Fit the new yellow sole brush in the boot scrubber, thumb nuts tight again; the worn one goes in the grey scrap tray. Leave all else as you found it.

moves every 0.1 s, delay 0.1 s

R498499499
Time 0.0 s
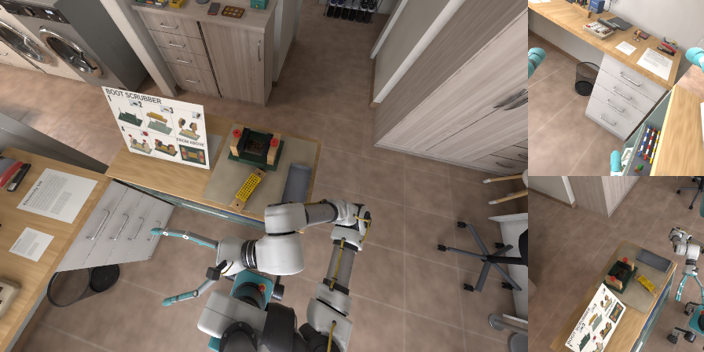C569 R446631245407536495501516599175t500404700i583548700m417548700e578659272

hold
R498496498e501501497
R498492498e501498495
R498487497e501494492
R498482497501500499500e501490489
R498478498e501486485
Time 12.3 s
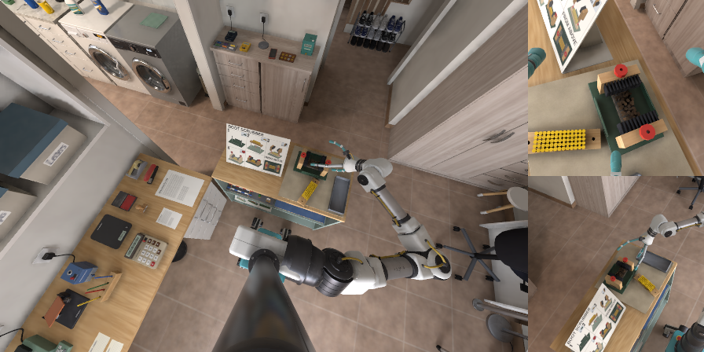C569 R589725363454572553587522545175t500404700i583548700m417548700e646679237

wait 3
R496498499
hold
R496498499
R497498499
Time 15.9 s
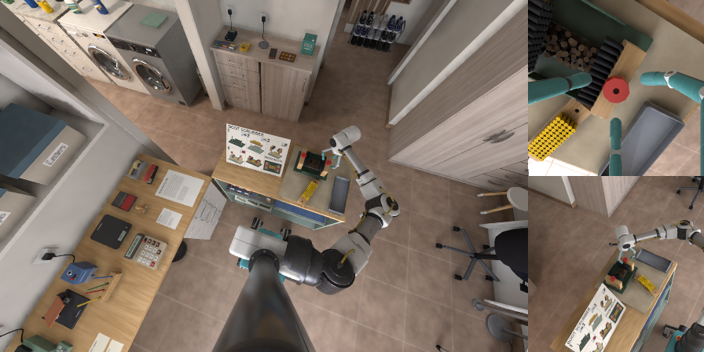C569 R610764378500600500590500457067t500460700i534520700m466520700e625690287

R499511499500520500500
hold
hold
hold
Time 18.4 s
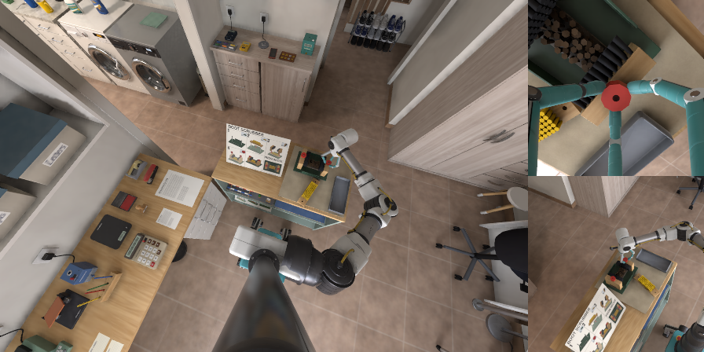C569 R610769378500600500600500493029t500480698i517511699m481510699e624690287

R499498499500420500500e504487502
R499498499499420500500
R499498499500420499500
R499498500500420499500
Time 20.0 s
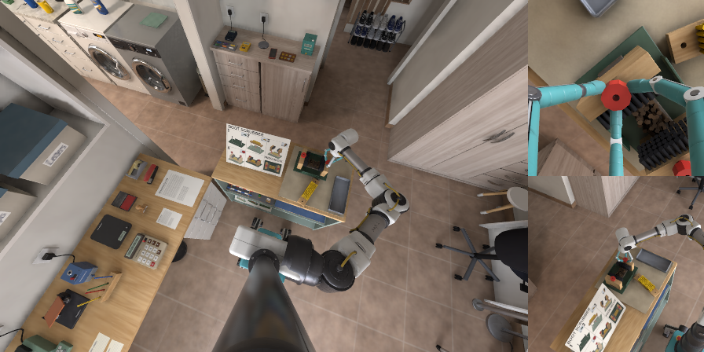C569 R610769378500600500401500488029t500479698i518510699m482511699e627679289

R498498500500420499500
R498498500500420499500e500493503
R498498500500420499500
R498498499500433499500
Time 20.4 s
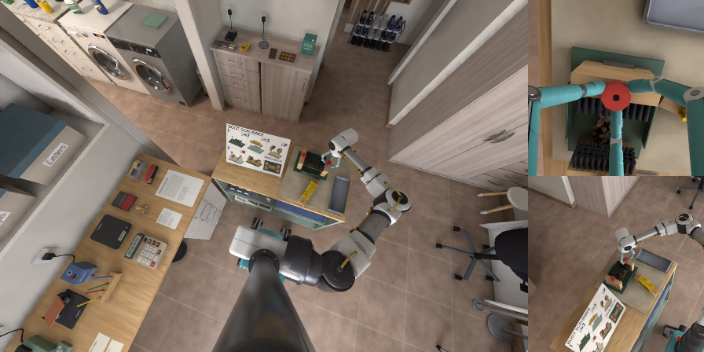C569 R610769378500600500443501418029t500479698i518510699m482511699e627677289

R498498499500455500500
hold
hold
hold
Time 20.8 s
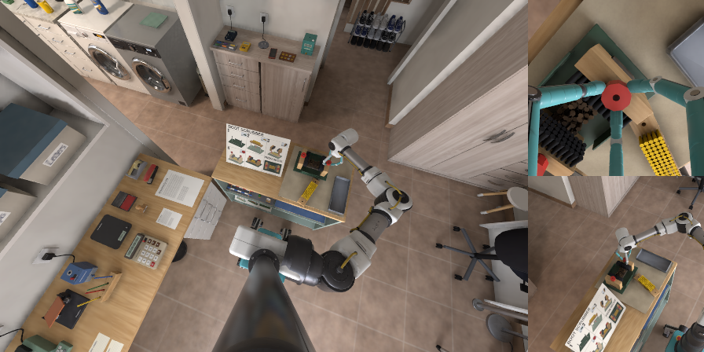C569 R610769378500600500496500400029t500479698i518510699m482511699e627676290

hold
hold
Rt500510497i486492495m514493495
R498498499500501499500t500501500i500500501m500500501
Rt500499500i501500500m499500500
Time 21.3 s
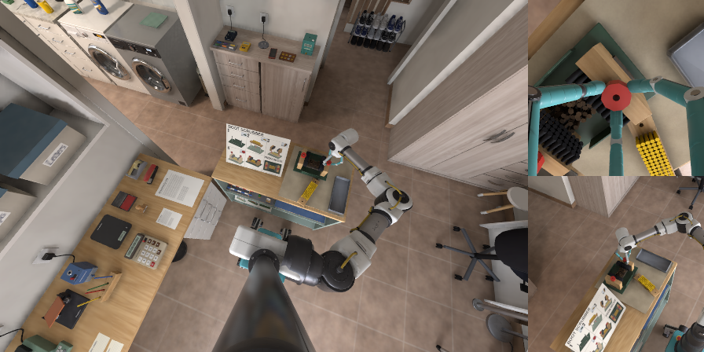C569 R609769378500600500499500400030t500479698i519511699m482511699e627676290

R498498499500505500500t500498500i501500500m499501500
R499498499500524500500i501500499m499501499
R499499499500547500500t500498500i501501500m498501500
R499499499500565500500t500498500i501502500e499504499
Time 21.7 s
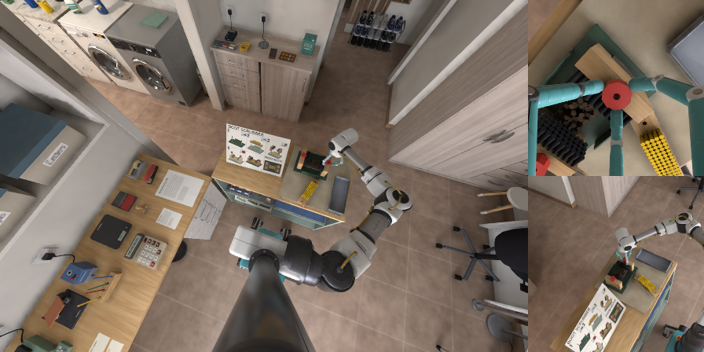C569 R609769378500600500487500401035t500477698i522511699m480512699e627676290

R499499499501574500500m498501500
R499499499501577500500t500499500i502501500m498501500
R499499499501579500500t500498501i502501500m498501500
R499499499500579501500t500498501m498501500e499506499
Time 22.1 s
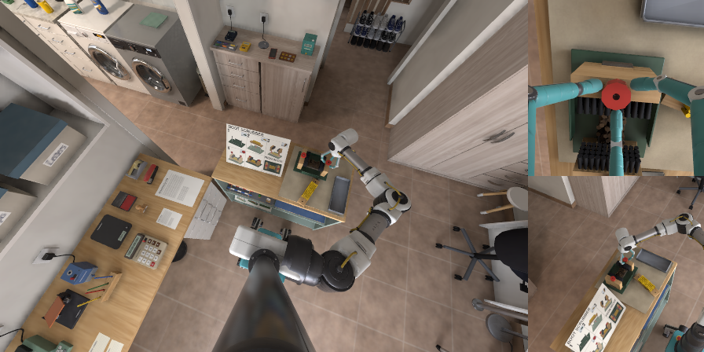C569 R610769378501600501423501436040t500475698i523513699m477514699e627678289

R499498500500580501500t500498501
R499498500500580501500
R498498499500580500500t500499500
R498499499500579500500e498507499
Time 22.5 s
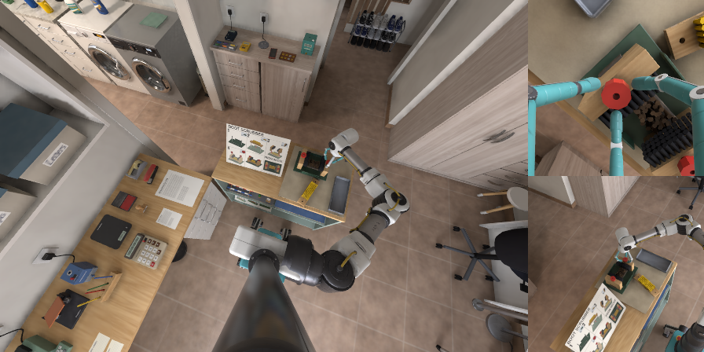C569 R610769378500600500401500514043t500472699i524514699m476514699e627679289

R498499499501579500500
R499498500501579500500
R499499499501580500500
R499499499500580501500e498508499
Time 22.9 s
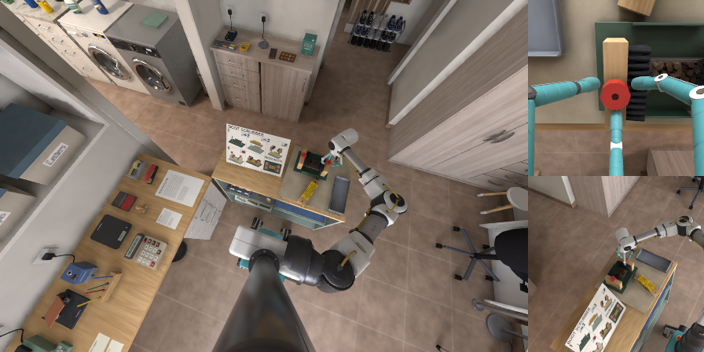C569 R610769378501600501443500582044t500472699i524514699m476514699e627682288

R499499499500580501500
R499498499501579501500
R498499499500579500500
R498498499500579500500e497509499
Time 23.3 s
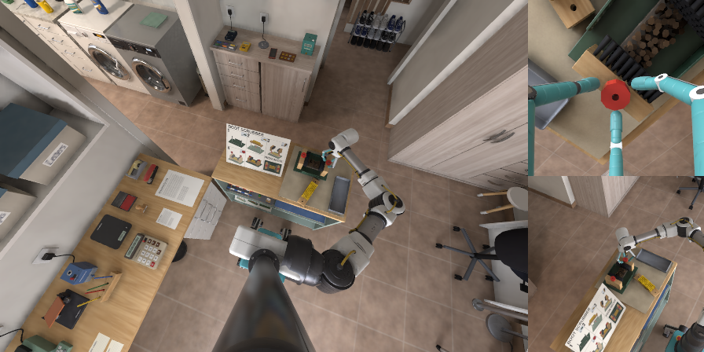C569 R610769378500600500523500597044t500472699i524514699m476514699e626684288

R498498500500580500500
R498499499501580500500
R498499499501580500500e497509498
R499498499501579500500
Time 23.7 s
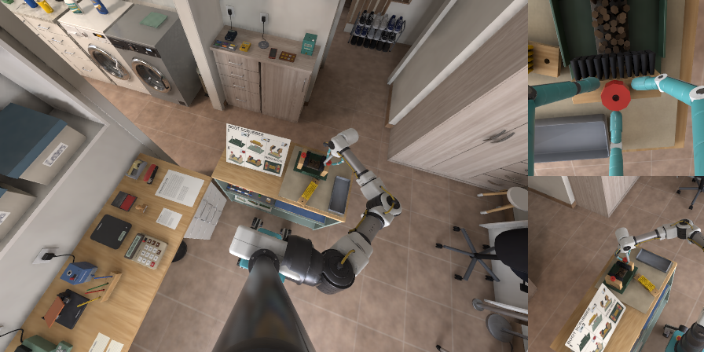C569 R610769378500600500587500548044t500472699i524514699m476514699e625687288

R499498499501579500500
R499499499500579501500
R499499499500576500500e495511500
R499499499500557500500
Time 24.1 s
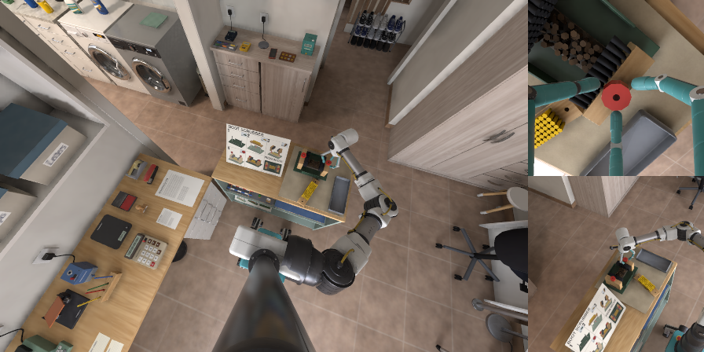C569 R610769378500600500595500468044t500472699i524514699m476514699e624691287

hold
hold
hold
R498499499501502500500
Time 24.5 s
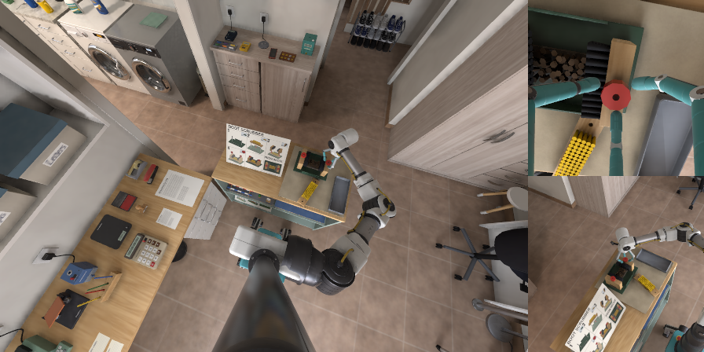C569 R610769378500600500576500435044t500472699i524514699m476514699e624692287

hold
hold
R499499499500500500500
Rt500502500i498499500m502499500
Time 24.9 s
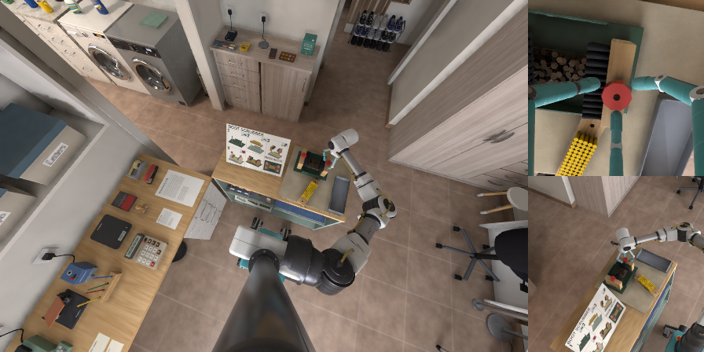C569 R610769378500600501575500434044t500472699i524514699m476514699e624693287

Rt500505500i496498500m503498500
R499498500500499500500i496498500m503497500
R499498500500498500500t500504500i496498500m503498500
Rt500504500i497498500m503498500
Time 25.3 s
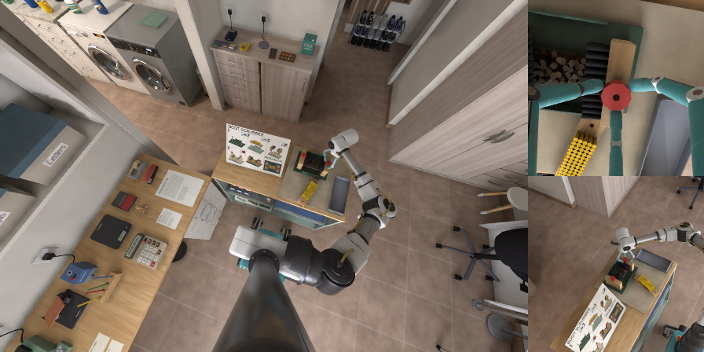C569 R610769378500600501575500434036t500476699i521512699m479512699e624693287

R498498499500497500500t500504499i495497498m505497499
R498498499500492499500t500512496i484491494m516491495
R498498499500474499500t500519493i475485490m525486490
R499498499500452499500t500520493i473484489m527485489
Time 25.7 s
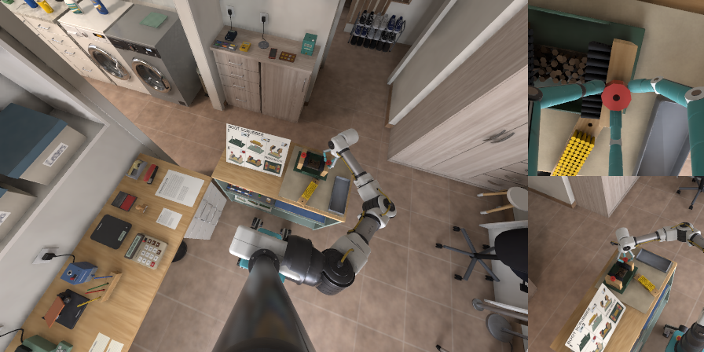C569 R610769378500600500579500438031t500479699i519511699m480511699e624693287

R499498499500435500500m527486489e504489502
R499498499500426500500i474483489
R499498499500423500500i475483489
R499498499500422499500m528487489
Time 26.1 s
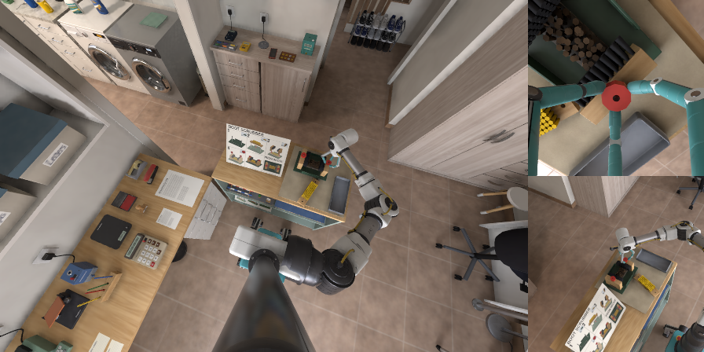C569 R610769378500600500600500497030t500480698i517512699m480510699e625690287

R499498499500421499500e503489504
R499498499499421499500
R499498500499421499500
R499498500499421499500e502488503
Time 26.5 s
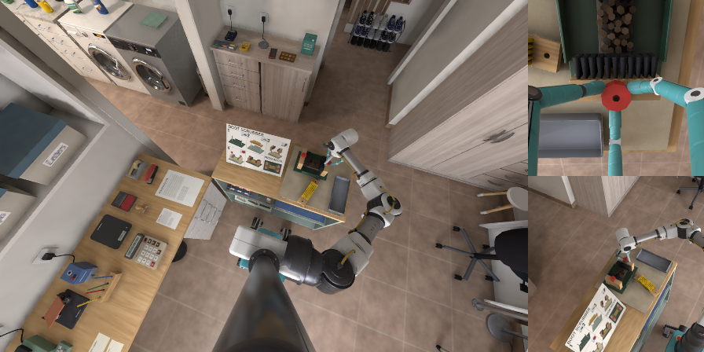C569 R610769378501600500570499571030t500480698i517512699m480510699e626687287

R499498500500421500500
R499497500500421500500
R499497500500421500500
R499498500500421499500i476483490m528488489e501491504
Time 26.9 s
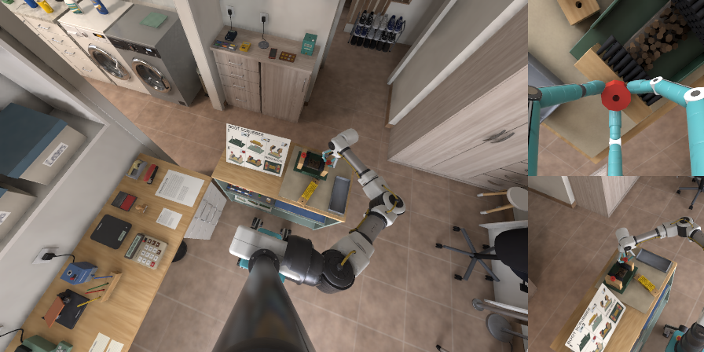C569 R610769378500600501495499600030t500479698i518511699m481510699e627684288

R499498500500421499500
R499498500500420499500
R499498500499420499500
R499498500499420499500e500492503
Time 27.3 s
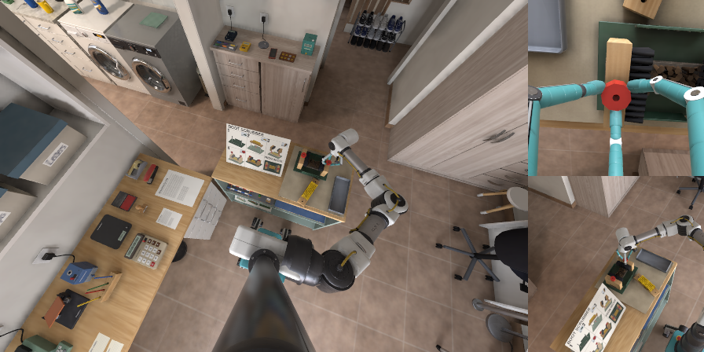C569 R610769378500600501423500564030t500479698i518511699m481511699e627681288

R499498500500421499500
R498498500500421499500
R498498499500421500500
R498498499500421499500e501492502
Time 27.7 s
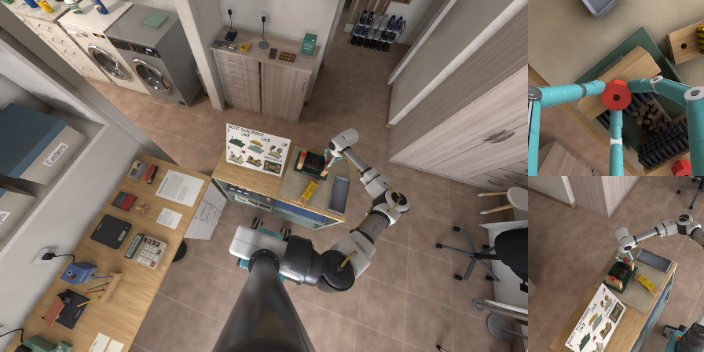C569 R610769378500600501401500487030t500479698i519511699m482511699e627679289

R499498500500421499500
R499497499500421499500
R499498499500421499500
R499498499500424499500
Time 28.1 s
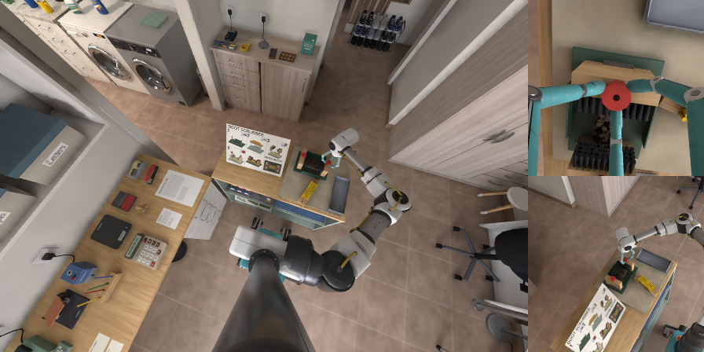C569 R610769378500600501443501418030t500479698i518511699m481511699e628677289

R499498499500443499500
hold
hold
hold
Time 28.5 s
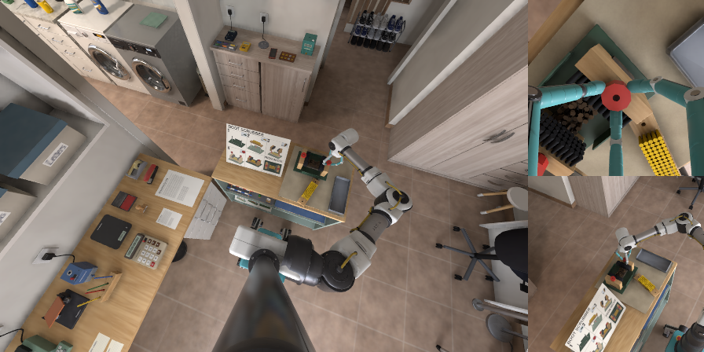C569 R610769378500600501496501400030t500479698i518511699m481511699e628676289

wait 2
R499498499500500500500t500514496i481487493m521490493
R499498499500501500500t500505499i493496498m507497498
Rt500499500i501500500m499500500
R499498499500505500500t500499500i501501500m499501500e499498503
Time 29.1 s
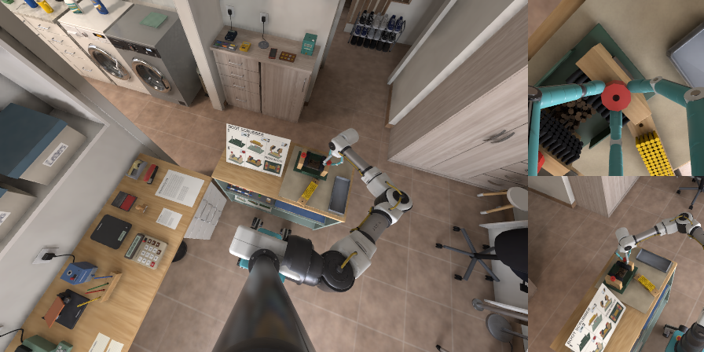C569 R610769378500600501499501400032t500478699i519511699m480511699e628676289

R499498499500524500500t500499500i502501500m499501500e499500502
R498498499500547500500t500498500i502501500m499501500
R498499499500565500500t500497500i502501500m498501500
R498499499501574500500t500498500i502501500e499505500
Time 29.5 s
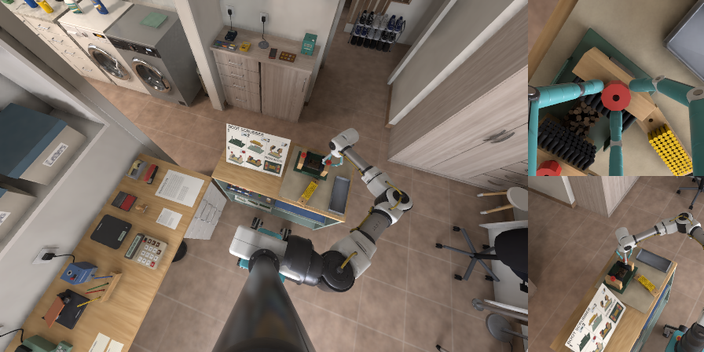C569 R610768378500600500472500404037t500476699i521513699m478513699e628676289

R499499499501577500500t500498500i502501500m498501500
R499499500501579501500t500498500i502501500
R499499499501579501500m499501500
R499499499500580501500e498507500
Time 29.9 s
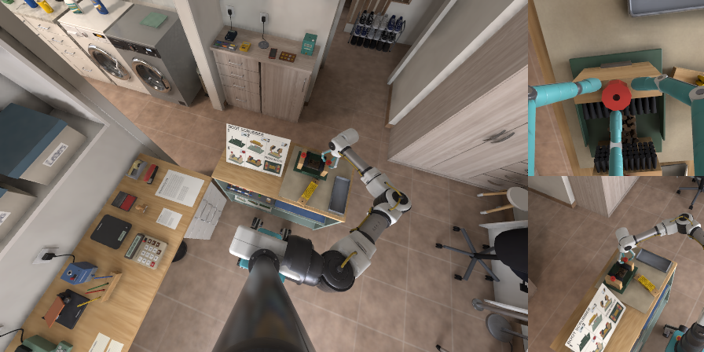C569 R610769378500600501411501453042t500473699i524514699m476514699e628678289

R498498499500580500500
R498498499500580500500
R498499499500579500500t500499501e498507500
R499499500501579501500
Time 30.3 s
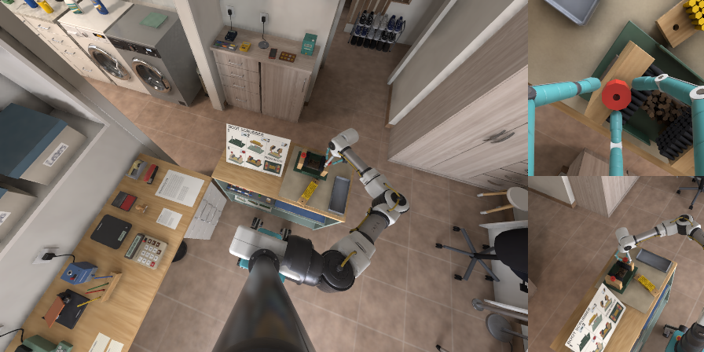C569 R610769378501600500406500534043t500472699i524514699m476514699e627680289

R499498500501579501500
R499499499501580501500e499507499
R498499499500580500500
R498499499500580500500
